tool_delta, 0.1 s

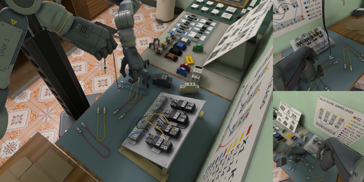R -111 371 432, 13 93 33, 94 0 -35, 0, tips 17 40 107, 19 51 108, 7 44 68, -10 42 60, -21 41 54. L -68 598 502, -31 92 -25, -64 0 77, 10, tips 18 -30 106, 18 -65 108, 6 -44 74, -10 -40 66, -21 -39 59. Base. Camera 734, -4 80 59, 100 5 0

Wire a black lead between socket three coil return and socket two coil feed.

R500500500500500500501t500504498i500498499m500500500r500500499l500500499 L527492509501503500501t500500501i500500500m500500499r500500500l501500500 B500500500
